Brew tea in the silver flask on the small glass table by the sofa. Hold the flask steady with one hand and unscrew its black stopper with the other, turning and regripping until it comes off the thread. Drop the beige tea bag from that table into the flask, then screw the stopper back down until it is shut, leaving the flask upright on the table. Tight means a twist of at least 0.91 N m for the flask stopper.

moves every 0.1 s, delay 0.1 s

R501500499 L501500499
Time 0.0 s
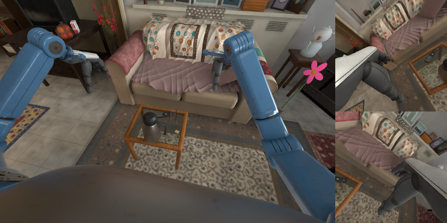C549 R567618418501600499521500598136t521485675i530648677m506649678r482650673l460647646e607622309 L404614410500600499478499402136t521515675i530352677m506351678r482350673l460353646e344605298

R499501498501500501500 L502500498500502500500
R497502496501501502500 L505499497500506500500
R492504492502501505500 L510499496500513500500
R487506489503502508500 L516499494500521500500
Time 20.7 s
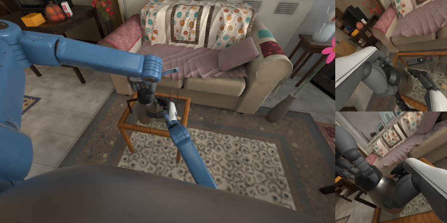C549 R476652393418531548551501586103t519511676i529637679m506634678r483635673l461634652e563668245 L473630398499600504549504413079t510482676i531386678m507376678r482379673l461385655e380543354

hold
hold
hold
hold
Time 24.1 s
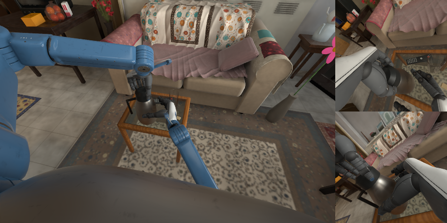C549 R476652393418531548551501586136t521485675i530647677m506649678r482650673l460647646e563668244 L469631404505600492548491413079t508482675i532387678m508377679r482379672l461385655e374544350

hold
hold
L501498499
L501499499
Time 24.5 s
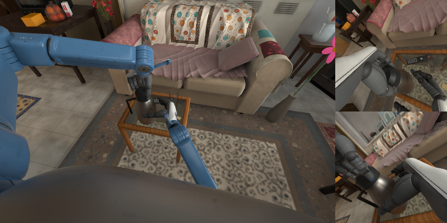C549 R476652393418531548551501586136t521485675i530647677m506649678r482650673l460647646e563668244 L469631404505600493548491413079t508482675i532387678m508377679r482379672l461385655e374544350

L501500499
L500501499
L500502499499500501500
L500497499
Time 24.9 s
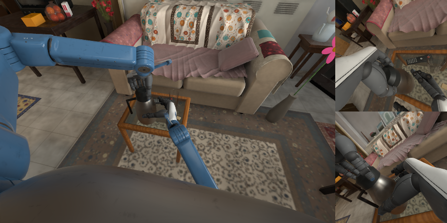C549 R476652393418531548551501586136t521485675i530647677m506649678r482650673l460647646e563668245 L469631404505600493548491413079t508483675i532387678m508377679r482379672l461385655e374544351

hold
L500497499500500500500
hold
hold
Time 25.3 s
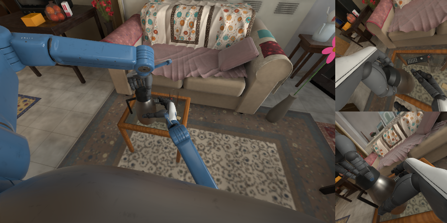C549 R476652393418531548551501586136t521485675i530647677m506649678r482650673l460647646e563668244 L469631404505600493548491413079t508483675i532387678m508377679r482379672l461385655e374544350

hold
L501501499t502483499i499507500m500509499r500502500
L501502499t500498500i500501500m500501500r500501500
Lt500501500i500499500m500499500r500499500l500499500
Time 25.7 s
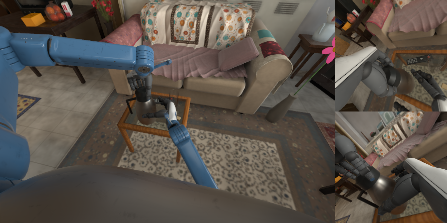C549 R476652393418531548551501586136t521485675i530647677m506649678r482650673l460647646e563668245 L469631404505600493548491413080t508483675i531387679m508377678r482379672l461385655e374545351

L500501499499500500500
L500501499i500499500m500499500r500498500l500498500
Lt499500500i500499500m500499500r500498500l500498500
R498500501 Lt500503500i500495500m500495500r500495500l500495500
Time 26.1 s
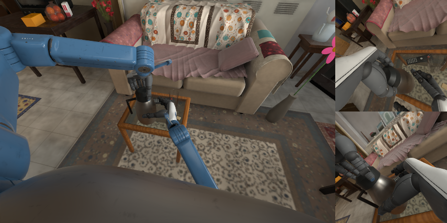C549 R476652393418531548551501586136t521485675i530647677m506649678r482650673l460647646e563668245 L469631404505600493548491413084t508486675i532386679m508376678r482378672l461384655e374545351

R495500502 Lt507509501i499488500m499492500r500492500l501493501
R491500505 L498500497501504501500t511512501i499487500m498490500r500490500l500487498
R487501507500501500500 L497500496502509501500t510511501i499488499m498490499r500490500l500488497
R485501509e487497513 L496500495503516501500t506506500m499494499r500494500l499491497
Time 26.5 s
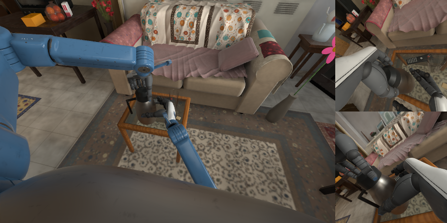C549 R474652395418531548551501586136t521485675i529647677m506649678r482650673l460647646e561668246 L468631404504600493547492412101t514494676i531375679m507367679r482370672l461375655e373545350

R484501509501502500500e495496517 L496500494503524501500t503502500m499498499r500498500
R485500509e499496520 L496500494503533501500i499499500m500502500r500502500
R484501508500501500500e499495520 L495501495503539500500t501500500
R486501508e500495520 L494500497503540499500m500503500r500503500
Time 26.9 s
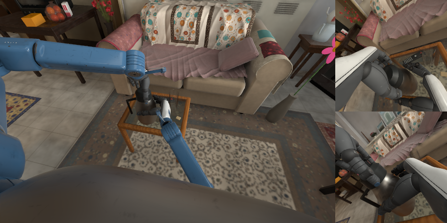C549 R467652399419531550552500585136t521485675i529647677m506649678r482650673l460647646e558667252 L466632402500600495513496401113t520499676i530368678m506362677r482364672l460366652e364545343

R488500507500501500500e501495518 L494499498503538499500m500503500
R492501505e501496515 L496500498502534498500m500503500e477495475
R494500503e501497511 L498500498501530498500m500503500e485493483
R495500502e500497510 L500499499500528498500
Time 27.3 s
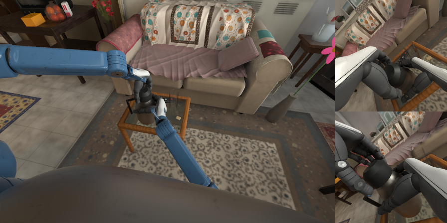C549 R462653402420531551553500585136t521485675i530647677m506649678r482650673l460647646e558665258 L464632401498600499457498410111t521499676i530368678m506366678r482367672l460366652e352544332

R496500502e501497509 L500499499500526498500
R497501501e502498508 L499500499500524498500
Re503498507 L499500499500523499500
R500500500e503498507 L500499500500523499500
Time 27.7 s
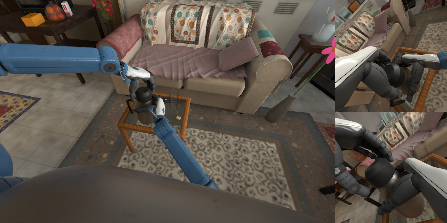C549 R460653403420531551553500585136t521485675i530647677m506649678r482650673l460647646e558664261 L464632401498600500424499435110t521499676i530368678m506368678r482367672l460366652e349543328

Re502498506 L500499500500523499500
R500500500 L500500500499524499500e504516506
L500500499499525500500e505526508
L500501499499526500500e507525510
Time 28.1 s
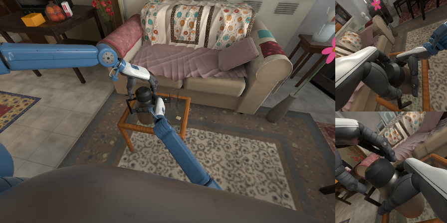C549 R460652404420531551553500584136t521485675i530647677m506649678r482650673l460647646e559664262 L464631401499600501406499466110t521499676i530368678m506368678r482367672l460366652e350545330

L500500499499528500500
L500500499499530500500
L501500499499524500500
L501500500499515500500
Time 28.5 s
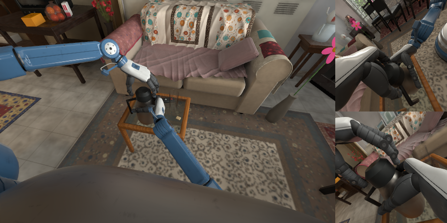C549 R459653404420531551553500585136t521485675i529647677m506649678r482650673l460647646e559664262 L463632401500600501401500513110t521499676i530368678m506368678r482367672l460366652e356554336

hold
R500500499 L501500499
hold
L501500499
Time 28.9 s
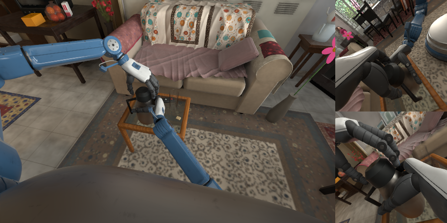C549 R459653404420531551553500585136t521485675i529647677m506649678r482650673l460647646e559664262 L463632401500600500402500521110t521499676i530368678m506368678r482367672l460366652e357554337

L501500499500501500500
hold
Rt500507501i500496500m500496500r500496500l500498501 L501500499t501495500i500504500m500504500r500504500l500503501
Rt500509501i500495500m500494500r500495500l500497502 L503500499t501494500i500505500m500505500r500506500l500504502
